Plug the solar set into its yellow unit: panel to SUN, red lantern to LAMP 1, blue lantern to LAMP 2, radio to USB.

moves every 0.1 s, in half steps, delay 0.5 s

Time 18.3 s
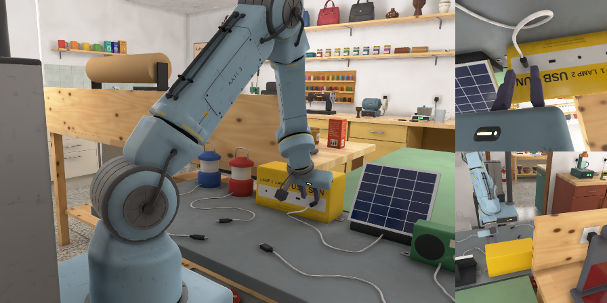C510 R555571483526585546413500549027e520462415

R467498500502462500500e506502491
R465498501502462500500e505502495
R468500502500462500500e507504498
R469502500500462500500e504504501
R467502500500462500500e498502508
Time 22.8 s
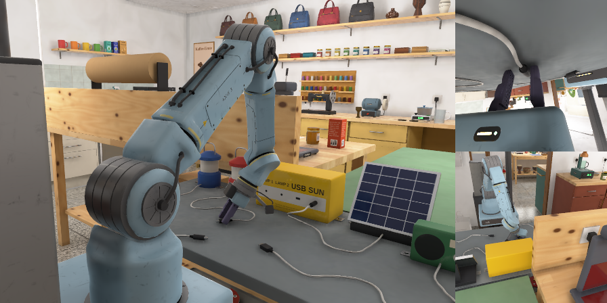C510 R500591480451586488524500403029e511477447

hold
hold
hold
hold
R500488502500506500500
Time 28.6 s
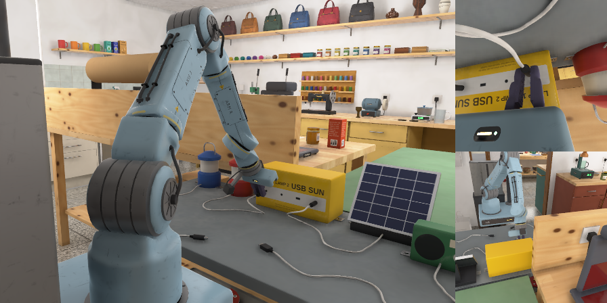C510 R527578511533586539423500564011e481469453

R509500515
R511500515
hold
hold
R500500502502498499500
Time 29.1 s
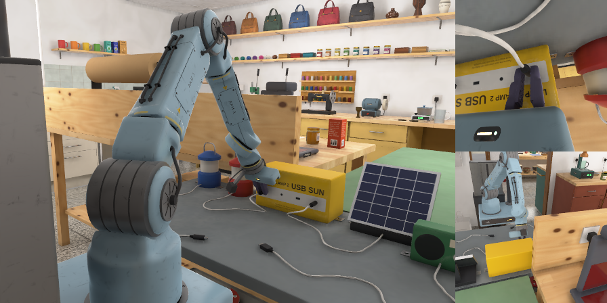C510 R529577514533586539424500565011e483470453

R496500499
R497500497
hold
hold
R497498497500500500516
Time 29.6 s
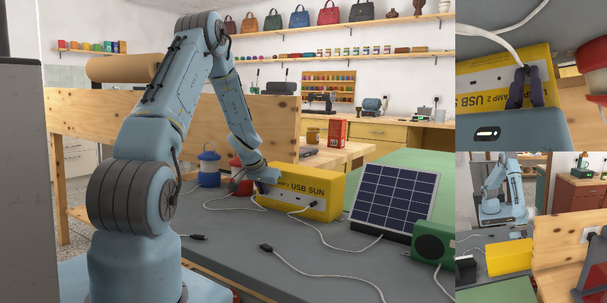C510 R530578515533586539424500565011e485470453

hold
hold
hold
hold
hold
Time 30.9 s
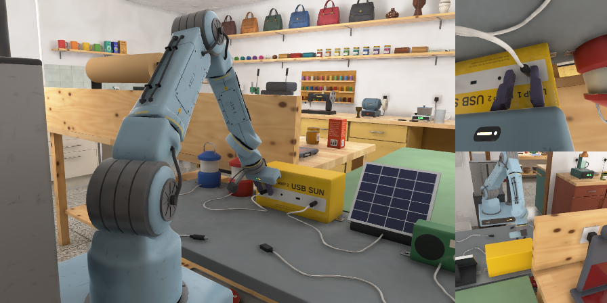C510 R529577515533585540423500564027e483470453

R467494450500536500500
R467498450500538500500
R462502447499538498500
R460506447499536498500
R456510439498538500500
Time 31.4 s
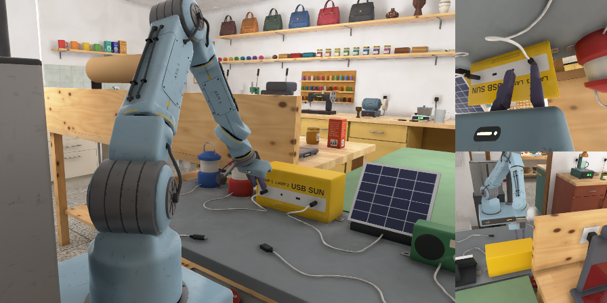C510 R522570505540585533437500578027e468464449

R451514432498538500500
R446518429499536498500
R441522423499536498500
R438524420500538500500e432512483
R438526418500536500500e441512481
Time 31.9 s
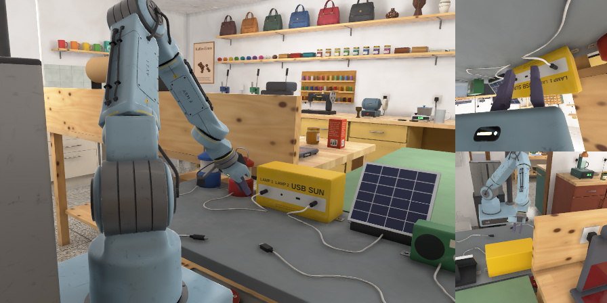C510 R511571490549585517468500595027e446465448

R442526421498534500500e443514481
R447522431498530500500e453514484
R459518448498522500500e466510487
R471512466500514500500e479506493
R486508482500508500500e491502496
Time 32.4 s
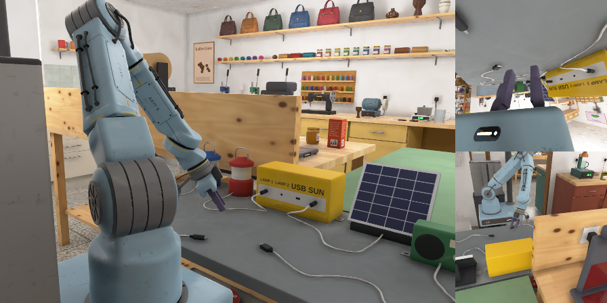C510 R497576471552585501499499600027e430468445

R494504492e498500500
hold
hold
R500500500
hold
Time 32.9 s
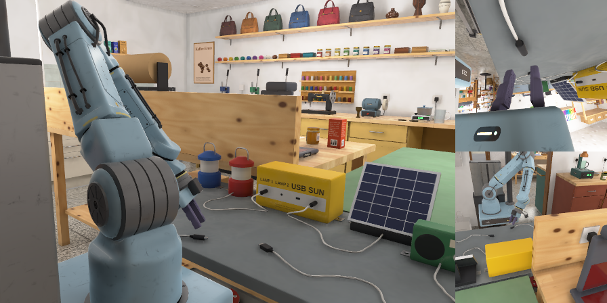C510 R485581457552585490520499598027e418471441

hold
R500510502
R501520504
R503532505
R501538502
R500530500
R500518500
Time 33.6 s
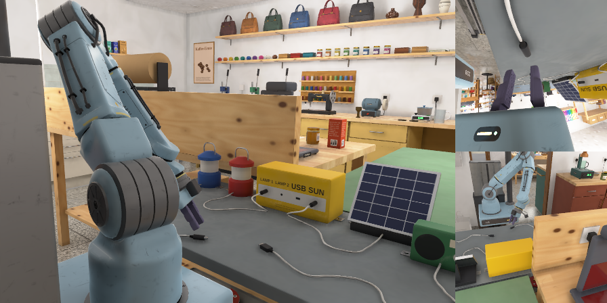C510 R485581457552585489521500598027e418471441

R500508500
hold
hold
R500500500500500500473
hold
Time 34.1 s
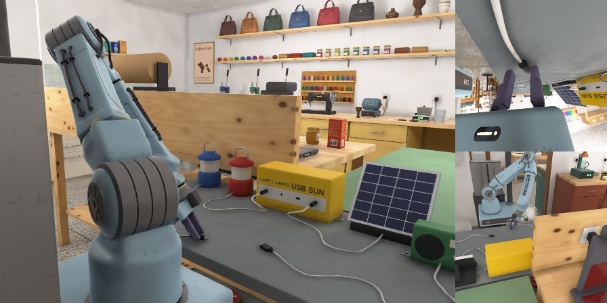C510 R485589457552585489520500598027e418478448

hold
hold
hold
hold
hold
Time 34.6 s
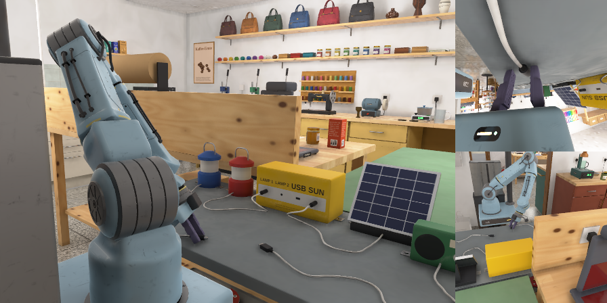C510 R485590457552585489520500598024e418478448

hold
R500488500500494500500
R503474503500486500500
R520462518500478500500
R538456536500470500500
R554458549500468500500
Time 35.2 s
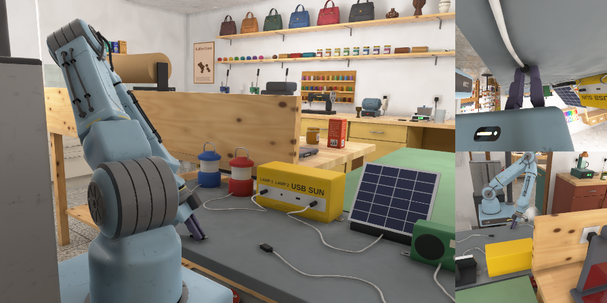C510 R485590457552585489520500598011e418478448

R560466556500470500500
R567472562500470500500
R571474563502470500500
R569478561502468500500
R571482561500466500500
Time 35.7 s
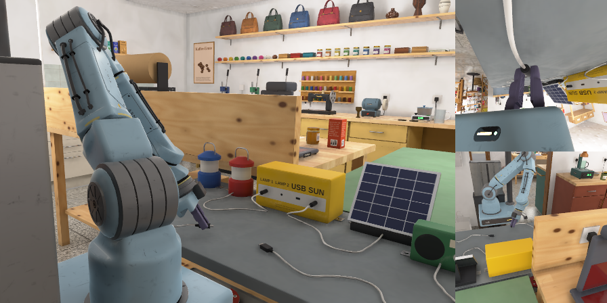C510 R490582461553585498504500600011e421472444

R568488558500464500500
R563496551502464500500
R559504546502464500500
R552510538502464500500
R548514537502464500500
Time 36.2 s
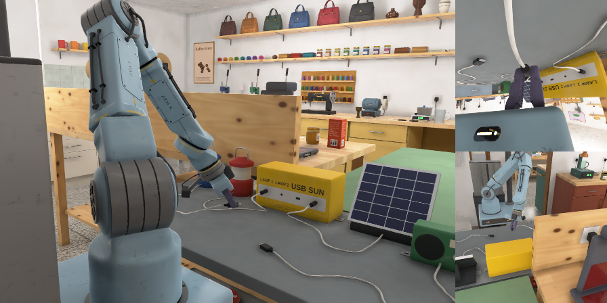C510 R508574477551585513476500597011e440466447

R548516537502464500500
R544514538500468502500
R538512536500472502500
R528508528502482500500
R514504518502490500500
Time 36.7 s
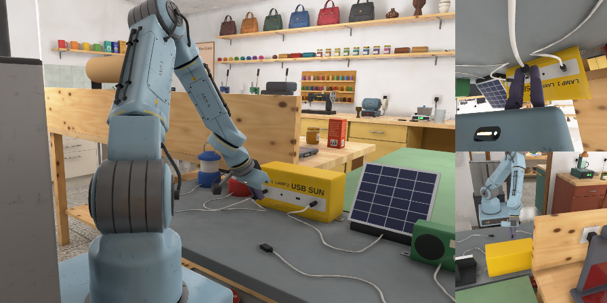C510 R525574491544585529444500583011e463464450

R504500509500496500500
hold
hold
R500502500
hold
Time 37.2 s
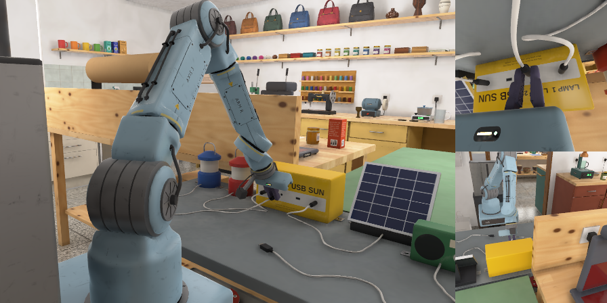C510 R537577501534585541424500565011e485467450

hold
hold
R503500505
R506500510
R509500513
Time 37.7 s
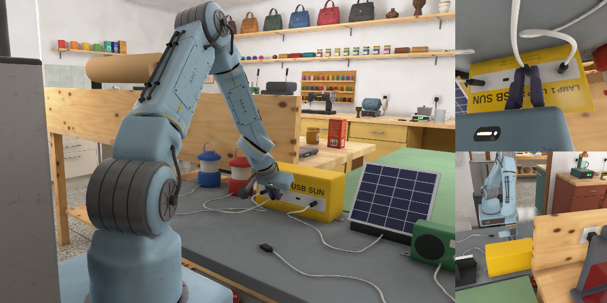C510 R537578502534585541423500564011e486467450

R511500513
R510500511
R510500511
R510500511
R509500513
R511500513
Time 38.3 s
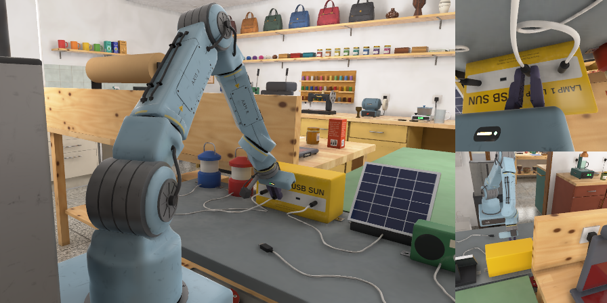C510 R538578504534585541423500564011e487468450

R511502513
R511502513
R504500507
R501500502
R499500498
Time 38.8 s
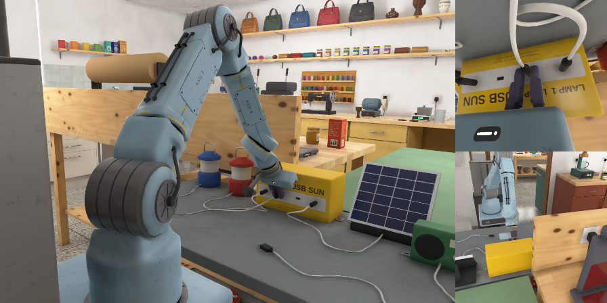C510 R540578505534585540423500564011e491469449

hold
hold
R499500498500500500516
hold
hold
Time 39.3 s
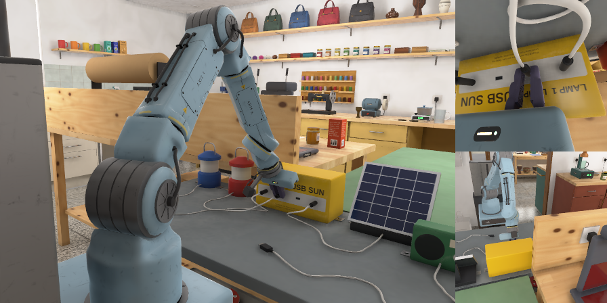C510 R541578506534585541423500564011e491469449

hold
hold
hold
R495492495
R490484489500498500500
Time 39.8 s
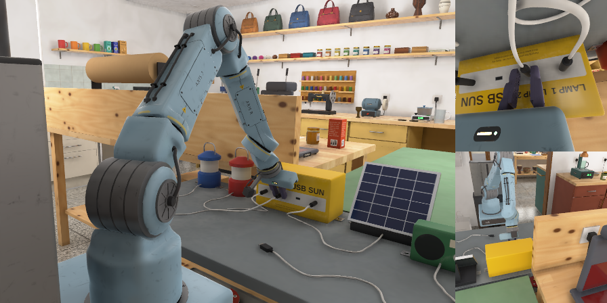C510 R540578506534585541423500564025e490469450

R481470477500488500500
R474466465500478500500e502460451
R475472450500470500500e507462448
R479484443500464500503e517468449
R485492438500462500500e525474451
R485496436500464502504e524480454
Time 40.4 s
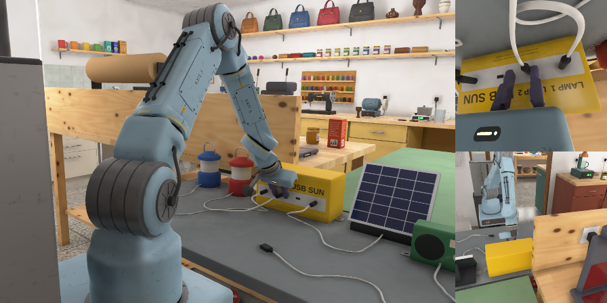C510 R539576505534585541423500563027e490467448

R485500436500464502500e523484458
R487502437500462500500
R487504437500462500500
R486508434500462500500
R486512434500462500500
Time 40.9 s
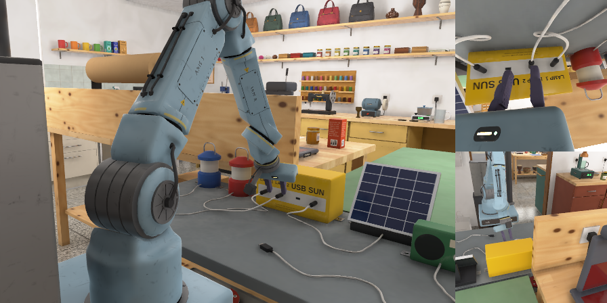C510 R534570491521585549408500539030e493458435

R486514434500462502503
R487516437500464502500
R486520434500464500500
R486522434500462500500
R488522435500462500500
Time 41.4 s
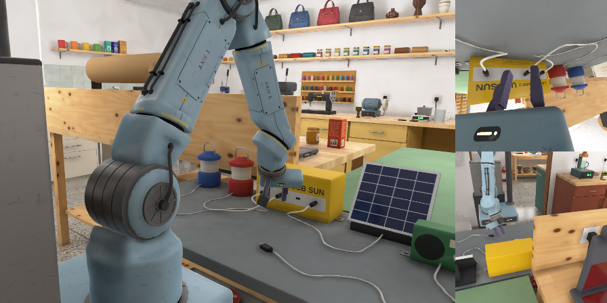C510 R529571474503585553400500504032e498455425

R489522437500466500500
R488522441500468502500
R491518454500474502500
R495512472500484500500
R496506484500492500500
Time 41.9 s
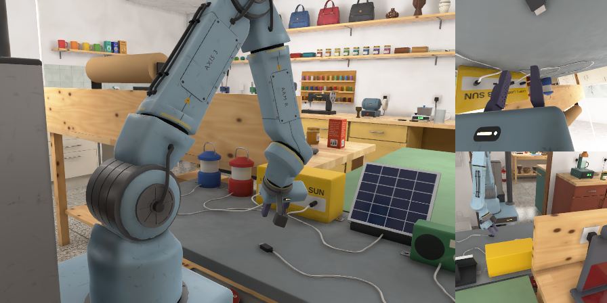C510 R525576455484585550405500469035e506456421

R500502494500496500500
R500502498
hold
hold
hold
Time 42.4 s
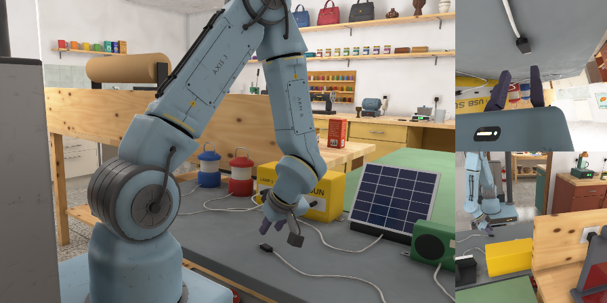C510 R523581442471585544416500445035e513459420

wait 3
R498500501
hold
R500500500
hold
hold
R498510500e505508512
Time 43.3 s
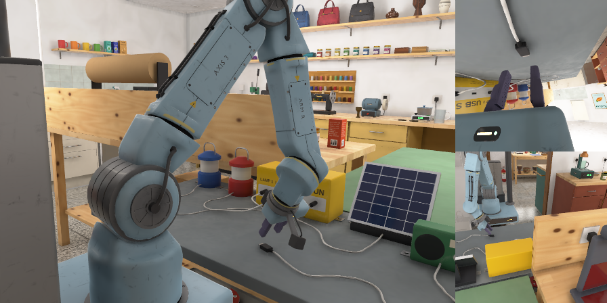C510 R523581441471585543417500444035e514460420

R498522501
R498534501
R498538500
R498530501
R500518502
R500510500
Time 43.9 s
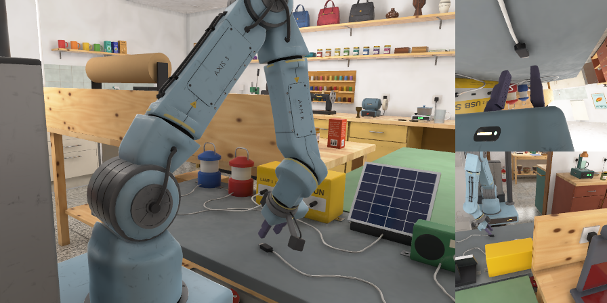C510 R522583441470585543417500444035e515462422

hold
hold
R500500500500500500465
hold
hold
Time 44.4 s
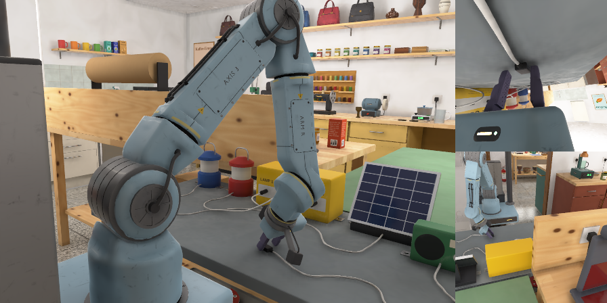C510 R522590442471585543417500444035e520467425

hold
hold
hold
hold
hold
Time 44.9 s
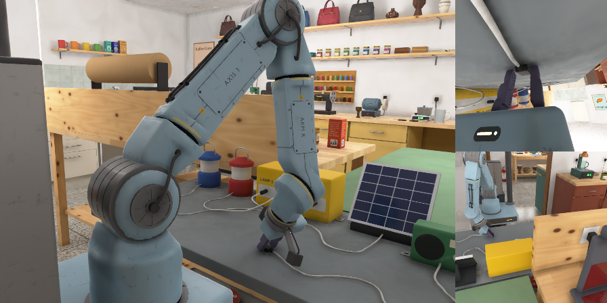C510 R522590442471585543417500444020e521467425

R501488502500506500500
R503474505500512500500
R510464517500522500500
R520458536500530500500
R526460552500534500500
R532464562500536500500
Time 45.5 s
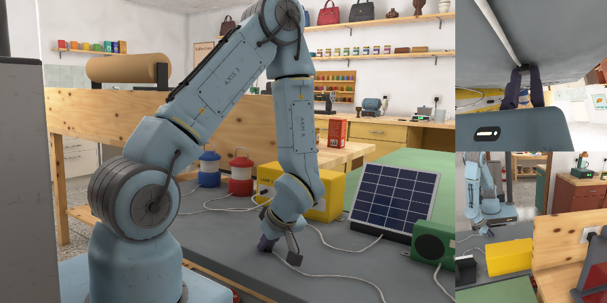C510 R522590441471585543417500444017e521467425

R537470567500536500500
R538472571500536500500
R536476571500538500500
R533480566500536500500
R530486561500536500500
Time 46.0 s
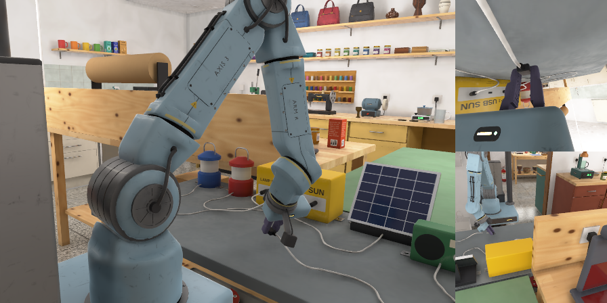C510 R527580450483585549406500467017e511458421

R524492553499536498500e479504528
R519498548499536498500e478506530
R515504545500536500500e482510531
R515508539500536500500
R512510536500536500500
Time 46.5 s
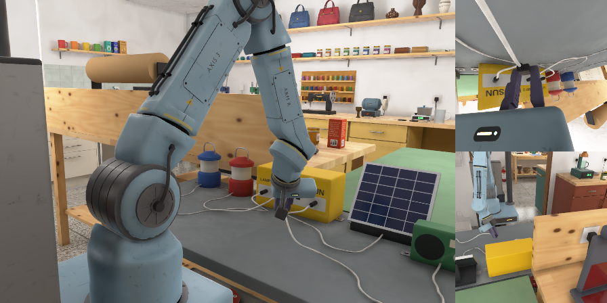C510 R537573469500585553400499501017e505457425

R511512538500536500500
R513514538498536500500
R517512539498534500500
R521510538500530498500
R520508528500520498500
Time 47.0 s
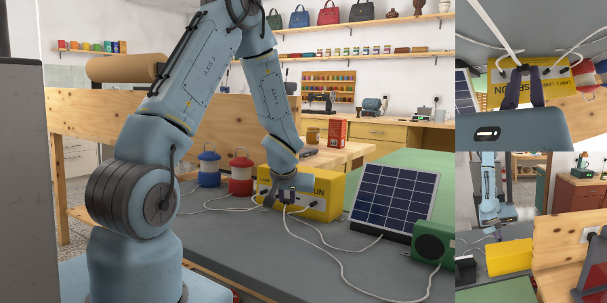C510 R541574481516585550405500532017e501459431

R512502517500508500500
R509500506
R503500503
R500500502500500500500
hold
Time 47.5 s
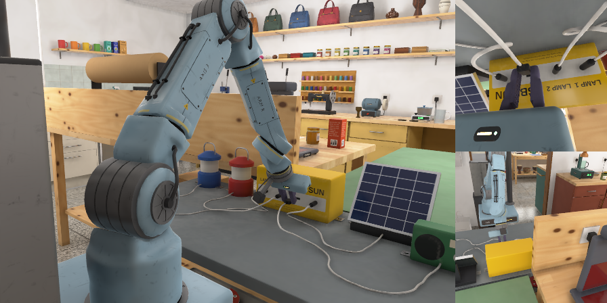C510 R545577491531585542420500561017e495465443

hold
hold
hold
R503500503
R509500506499502498500
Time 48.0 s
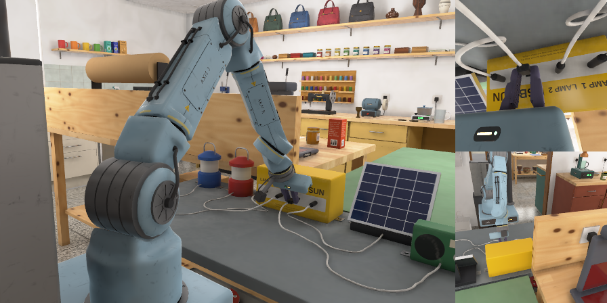C510 R547577494533585541423500564017e496466444

R512500509
R512500511
R510500509
R508500510
R507500512
R511500513
R511500513
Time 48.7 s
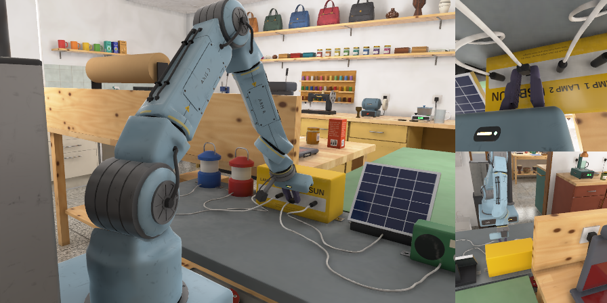C510 R549577495534585540423501564017e497467444

R511500513
R508500510500498498500
hold
R503500503
R499500498
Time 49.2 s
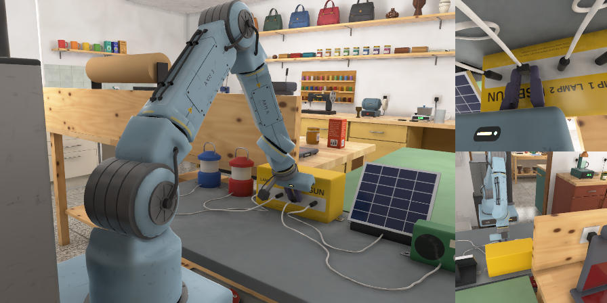C510 R550577497534586539424501565017e500468444

hold
hold
R499500498500500500515
hold
hold
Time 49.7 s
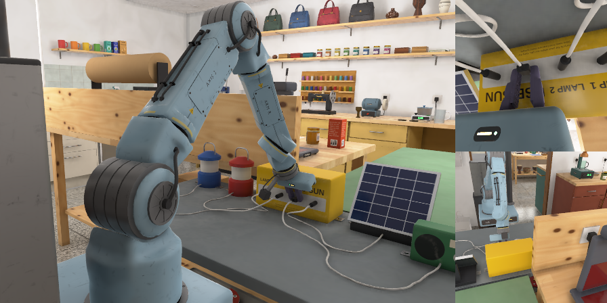C510 R551577498534586539423501564017e500468444

hold
R500498498
R497492495
R490482491
R482470481
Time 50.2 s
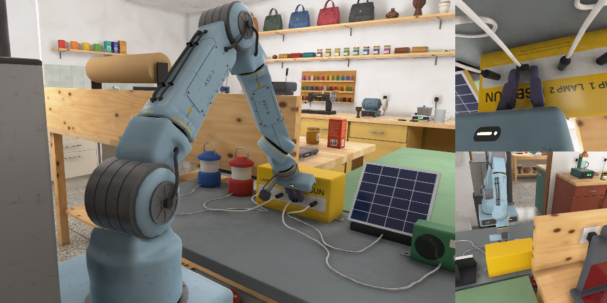C510 R551577498534585540423501564031e499468444

R474460471500500500511
R469450461
R464442456500500500528
R462438453
R462438453500500502516
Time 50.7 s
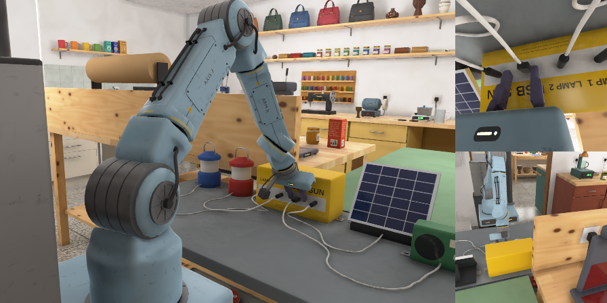C510 R550575496534585540423501564032e498466443

R471450462
R476460471498498500505
R484478483
R494490492500500500500
R499498498
